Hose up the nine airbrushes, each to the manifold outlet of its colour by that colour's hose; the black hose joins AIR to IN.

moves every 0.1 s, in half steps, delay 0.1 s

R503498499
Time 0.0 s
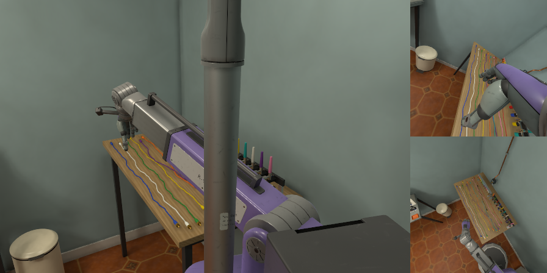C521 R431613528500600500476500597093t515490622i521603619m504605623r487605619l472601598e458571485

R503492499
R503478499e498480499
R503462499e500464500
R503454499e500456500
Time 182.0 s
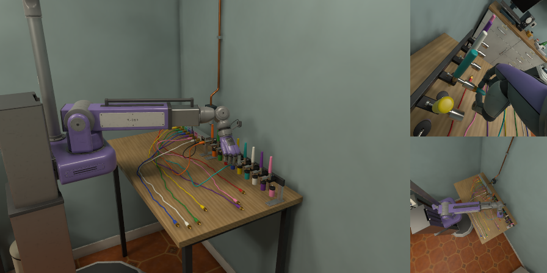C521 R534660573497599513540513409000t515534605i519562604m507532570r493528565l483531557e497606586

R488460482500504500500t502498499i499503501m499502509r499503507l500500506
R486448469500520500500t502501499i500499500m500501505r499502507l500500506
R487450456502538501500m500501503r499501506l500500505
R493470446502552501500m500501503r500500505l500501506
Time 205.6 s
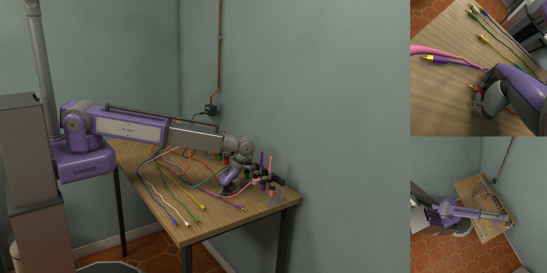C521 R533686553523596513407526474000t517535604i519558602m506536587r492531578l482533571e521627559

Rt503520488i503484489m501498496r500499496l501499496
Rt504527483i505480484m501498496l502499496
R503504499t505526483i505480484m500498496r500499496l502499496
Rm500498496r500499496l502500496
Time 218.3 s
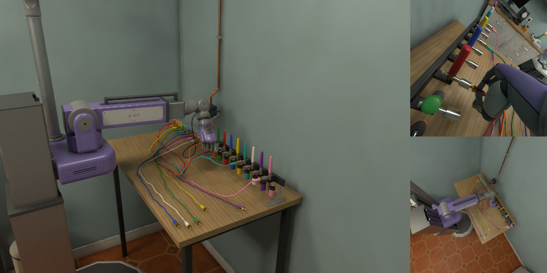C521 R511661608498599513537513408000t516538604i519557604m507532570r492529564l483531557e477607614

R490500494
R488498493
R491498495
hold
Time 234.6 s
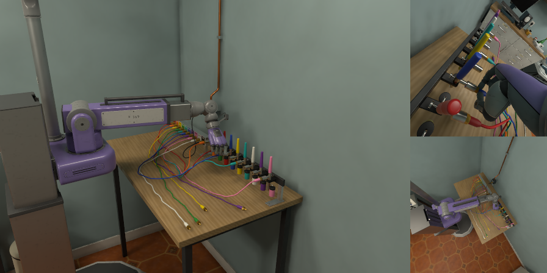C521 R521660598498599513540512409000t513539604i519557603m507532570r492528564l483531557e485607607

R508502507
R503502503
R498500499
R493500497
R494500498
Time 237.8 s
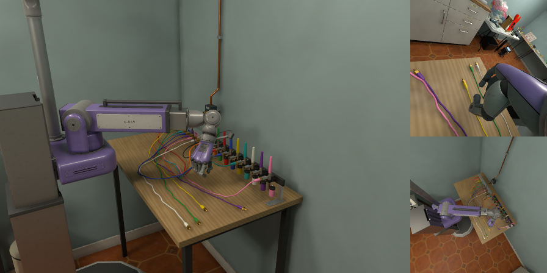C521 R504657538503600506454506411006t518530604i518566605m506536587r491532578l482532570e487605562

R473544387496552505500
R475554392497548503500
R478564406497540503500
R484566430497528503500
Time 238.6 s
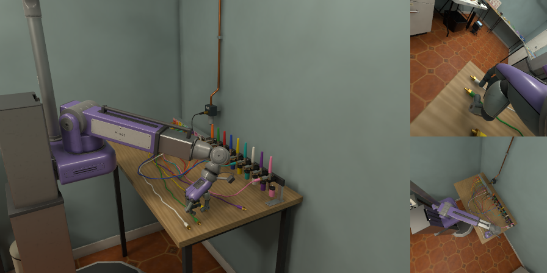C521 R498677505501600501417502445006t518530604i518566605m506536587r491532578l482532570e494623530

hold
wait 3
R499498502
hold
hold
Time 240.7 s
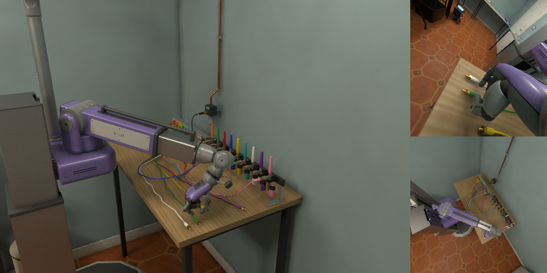C521 R497678506502600501406502467006t518530604i518566605m506536587r491532578l482532570e497623526

R493534502502468494500
R497530501
R500524500
R499518502
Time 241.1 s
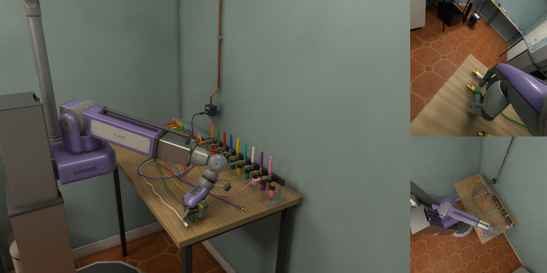C521 R496685506504600503413505451006t518530604i518566605m506536587r491532578l482532570e492628529

R499512502
R500506500
hold
R502504501
hold
Ri500500502
hold
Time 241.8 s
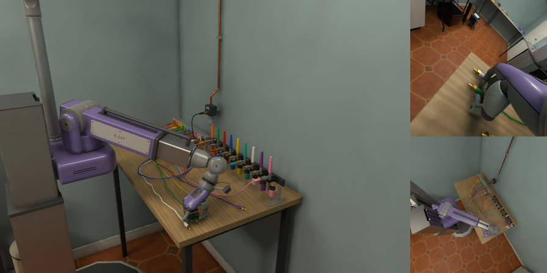C521 R496686506504600502413505451005t518530604i518565604m506536587r491532578l482532570e493630529

Rt500503500i500498501
R503506499t500505500i500496500
Ri500496500
R503506499i501496500
R503506499t500502500i501496500
R503506497
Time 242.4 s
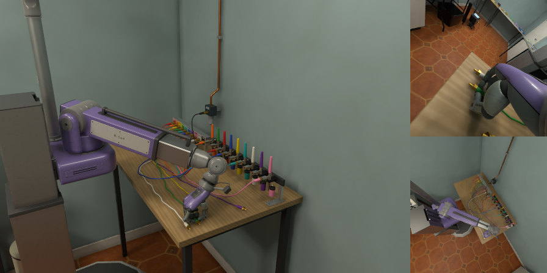C521 R496687506504600502413505451000t518535604i519561603m506536587r491532578l482532570e493630529

Rt500502498i500497499m500500499
Rt502512492i502489493m500499497r500499496l501499497
Rt503521485i504481486m500498496
Rt504523484i505480485m500498496r500499496l502499496
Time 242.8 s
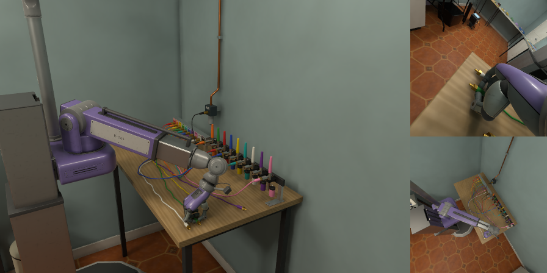C521 R496687505504600502413505451000t517536603i519558602m506536586r491532578l482532570e493630529

Rt504524484i505479484m500498496r500499496l502500496
Rm500498496r500499496l502500496
Rm501499496r500499496l501499496
Rt504524483i505479484m501499496r500499496l501499496
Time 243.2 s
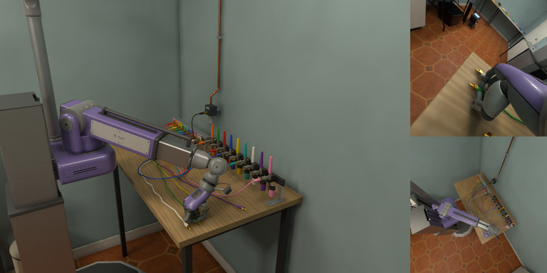C521 R496687505505600502413505451000t517538603i519557602m506533581r492530573l483531564e493630529

Rm500499496r500499496l500499496
R500500500m500499496r500499496
R498480499m500499496r500499496l500500498
R497454501500498500500t504524482i505479483m500500496r500500496l500501499
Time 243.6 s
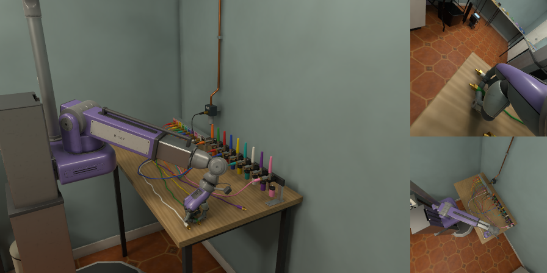C521 R496687505505600502413505451000t517538603i519557602m507532576r492529569l483530559e493630529

R497424507500494500500
R497406520501488498500t504524480m500500497r500500497l501501499
R498400551501478498500
R501406582501468498500
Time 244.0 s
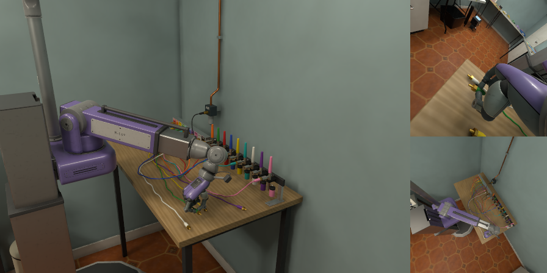C521 R496676506505600503415505448000t517538604i519557603m507532572r492529566l483531557e491619531

R504418602501462498500
R504428611503458499500
R504440617504454501500
R505448620504452501500
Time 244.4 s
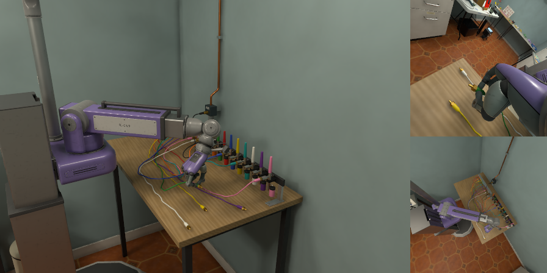C521 R496657525505600505431507428000t517538604i519557603m507532570r492529565l484531556e485604549

R506460622504450501500
R508470625506450502500
R509480628505448504500
R509488628505448504500
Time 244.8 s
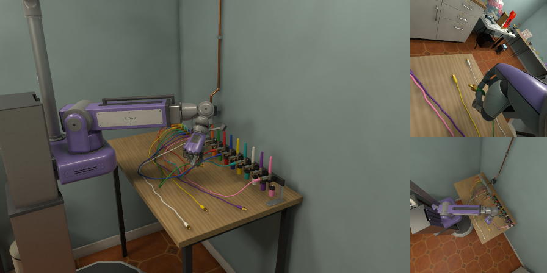C521 R497649547502600507455507411000t517538604i519557603m507532570r492528565l484531556e479597571

R507498631506446502500
R508506630504448500500
R506514629504450500500
R504522628505452498500
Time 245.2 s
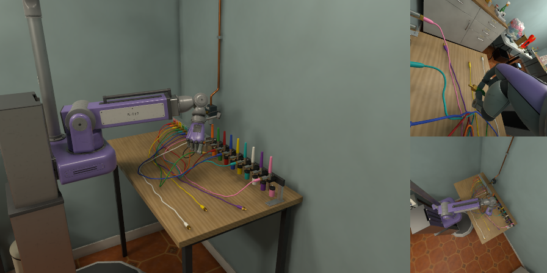C521 R498647576497600509494509401000t517538604i519557603m507532570r492528565l484531556e473596592

R502530629506452496500
R500534629507456494500
R502538617507464494500
R510540602507470494500
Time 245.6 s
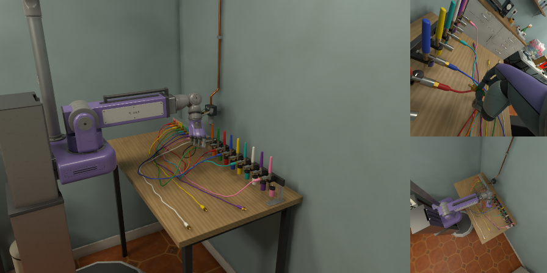C521 R498653602496599510526511404000t517538604i519557603m507532570r492528565l484531556e467600611

R517536573506480496500
R519528544
R515516521503498499500
Rt506523480m500501499r500500498
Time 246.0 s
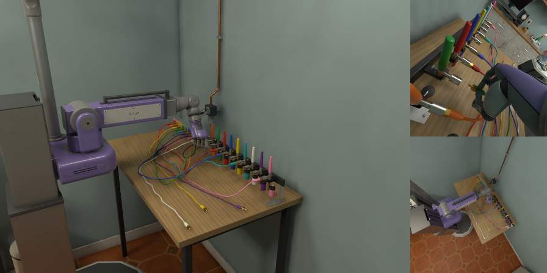C521 R500660618497599512540512409000t517538604i519557603m507532570r492528565l484531556e466606622

hold
hold
hold
R499498497
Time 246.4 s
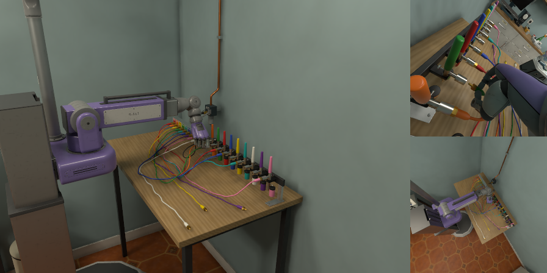C521 R501661619497599512541512409000t519538604i519557603m507532570r492528565l484531556e467607623

R500498496
hold
hold
hold
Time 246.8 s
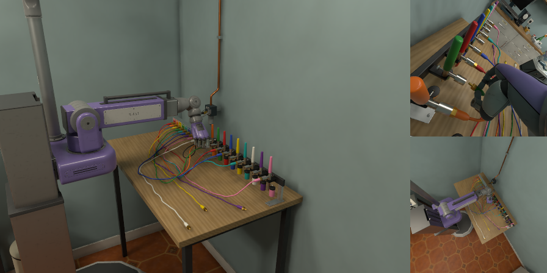C521 R501661619497599512540513409000t519538604i519557603m507532570r492528565l484531556e467607622

R500498500500494500500
R502498501500490500500
R502498501501488498500
R504498500501490498500
R504498500
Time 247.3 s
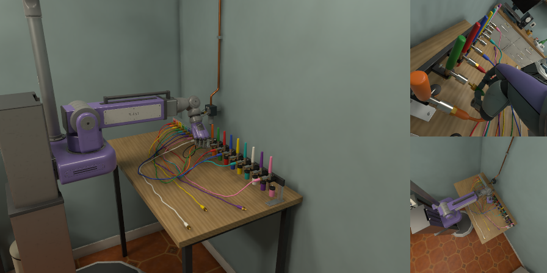C521 R502660619497599512545512412000t519538604i519557603m507532570r492528565l484531556e466606622

R506500502500498500500
R507500503
R507498503
R507498503
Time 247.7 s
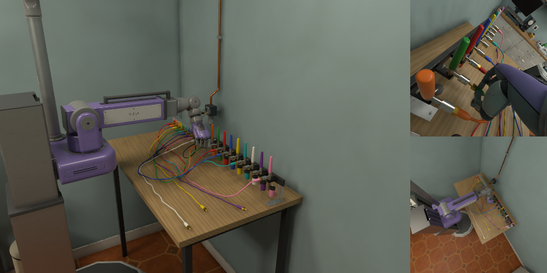C521 R503661620497599512548512413000t519538604i519557603m507532570r492528565l484531556e467607622

R507498503
hold
hold
hold
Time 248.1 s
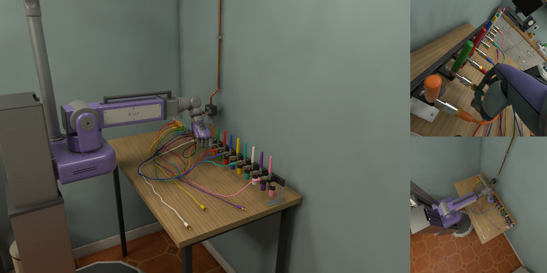C521 R504660620497599512548512413000t519538604i519557603m507532570r492528565l484531556e468607623

R509500505
R515500510
R519500512
R520500514
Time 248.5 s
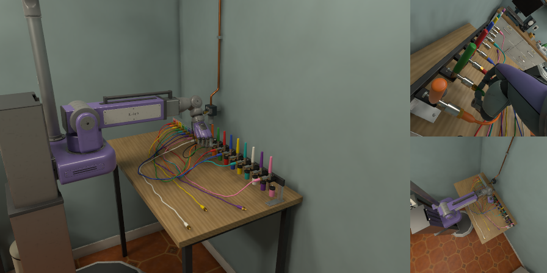C521 R505660621497599512548512413000t518538604i519557603m507532570r492528565l484531556e469607624

R524502516t504523481i506479482l500500501
R521502517
R518502515
hold
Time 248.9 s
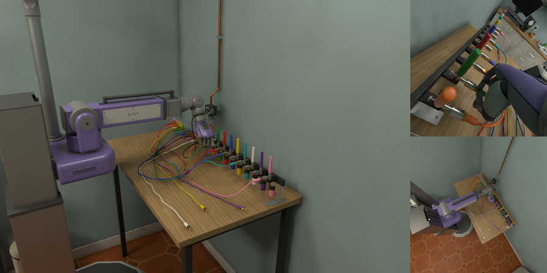C521 R507660622497599512547512413000t515539604i519558603m507533570r492528564l483531556e471607625

hold
hold
R508500507
R501500503
R496500499
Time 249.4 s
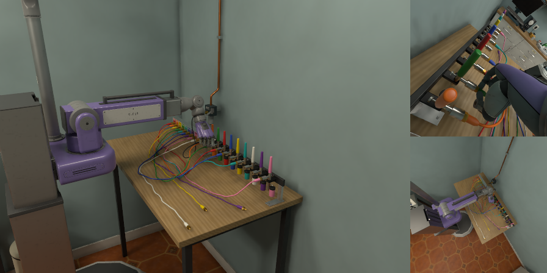C521 R507660622497599513547512413000t514539604i519558603m507533570r492528564l483531556e471607625

R493500495
R493500497
R494500498
hold
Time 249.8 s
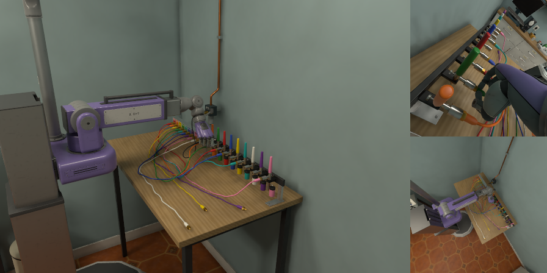C521 R506660622497599512548512413000t517538604i519557603m507533570r492528564l483531556e470606624

hold
Rt502513492i503488492r500500499
R499500497t499500500i500501500r500500501l501500500
Rt500499500r499500500l500500499
Rr500500499l499500500
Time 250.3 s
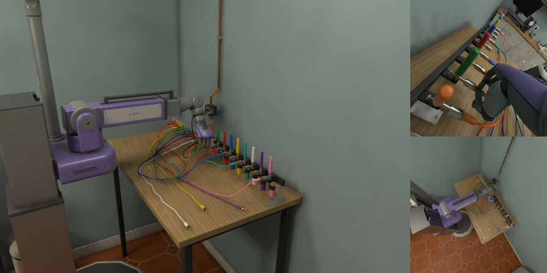C521 R506660621497599512548512413000t516537605i519558603m507533570r492528565l483531556e470606624

Rt501499499i500501500r500500499l500500501
Rl500500501
R495498496t500495501i499505501m500500501r500500501
R491494495t500492501i499507502m500500503r500501505l500499505
R490476487m500502511l500501509
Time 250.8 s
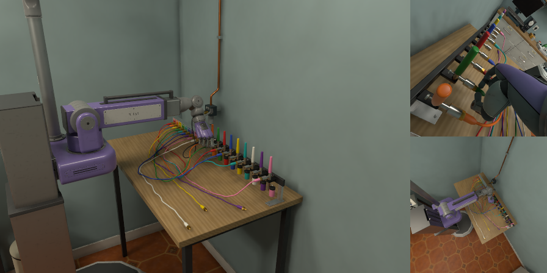C521 R506660621497599512548512413000t517535604i519561603m507533570r492528565l483531556e470606624

R489458474500504500500t500497499i499502501m500501507l500500506
R485448445500514500500t501501499m499503509r499502508l500500506
R485450417500528500500t500501499m499501503l500500505
R485468394499540502500m500501503r499502506
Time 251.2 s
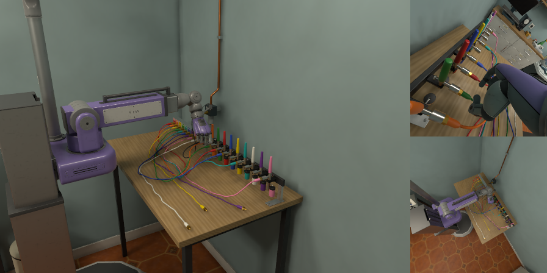C521 R503652614497599513542512410006t518529604i518566605m507534580r492530573l482530565e468601619

R488490380499548502500m500501503
R492506375497554501500l500501502
R493512373497560501500m500501503r500500501l500501502
R495518378497562501500m500501503
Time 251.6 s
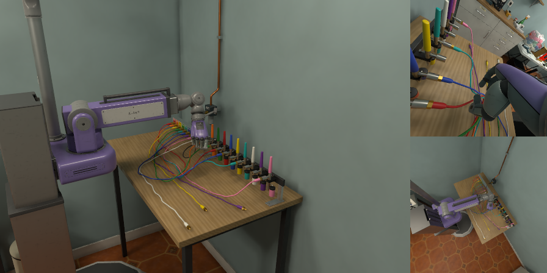C521 R502650590501599513509513401006t517530604i518566605m507535583r491532577l482531568e471598603

R495522380497564501500l500501502
R497526381497566503500m500501502
R499528382499564504500
R499532382499564502500
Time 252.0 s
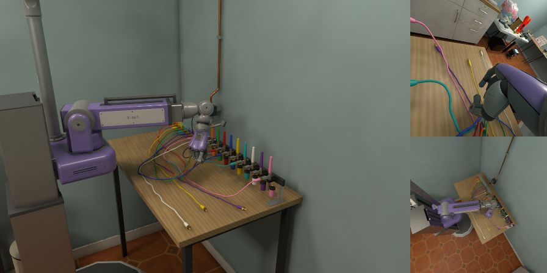C521 R502655566505599511466512407006t517530604i518566605m507536586r491532578l482532570e479601585

R499536382497562501500
R499542382497560501500
R500548384499554502500
R501556393499546502500
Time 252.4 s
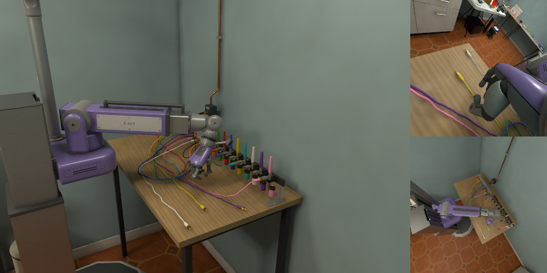C521 R502663542508599508430511430006t517530604i518566605m507537586r491532578l482532570e488607564

R502562413499536502500
R504560446497524501500
R504552474497512501500
R500530494
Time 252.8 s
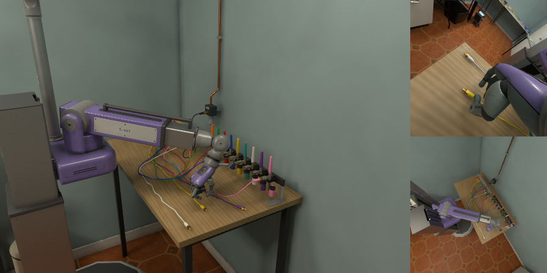C521 R503675526509599506416511447006t517530604i518566605m507537586r491532578l482532570e495618546

hold
hold
R500498500
hold
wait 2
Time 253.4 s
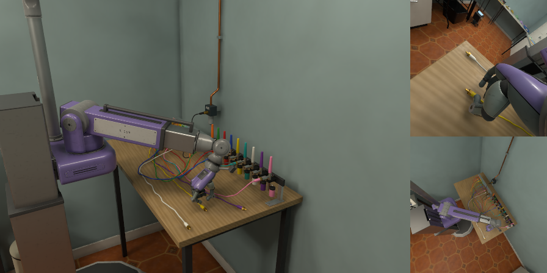C521 R503677526509599505415510448006t517530604i518566605m507537586r491532578l482532570e496621545

R499498502
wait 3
R493514506501504498500
R487530510503506499500
R490534509
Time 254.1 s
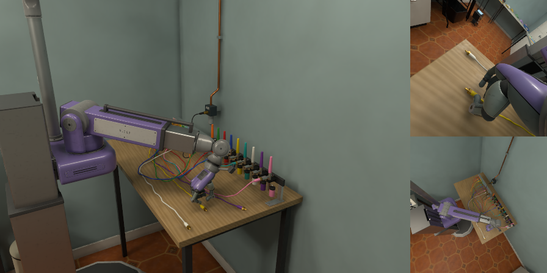C521 R502679527509599505415511449006t517530604i518566605m507537586r491532578l482532570e495622545

R498530506
R501524503
R502518501
R500512500
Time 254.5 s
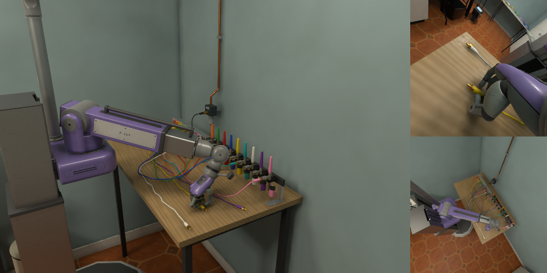C521 R502685528509599506414511450006t517530604i518566605m507537586r491532578l482532570e495627546

hold
R500504500
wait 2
R503504499t500503500i500498501
R503506499t500505500i500497501
Ri500497501
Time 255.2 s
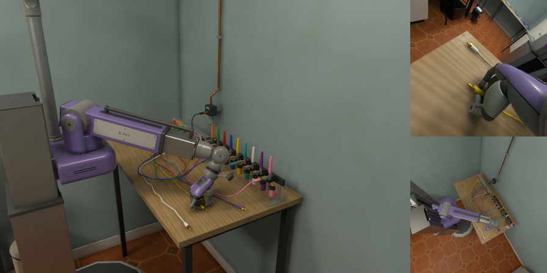C521 R502686528509599506414511450005t517530604i518564604m507537586r491532578l482532570e495628546

R503506499t500503500i500497501
R503506497t500502500i500497501
Rt500502500i500497501
Rt501503497i501497499m500499500r500500499l501500500
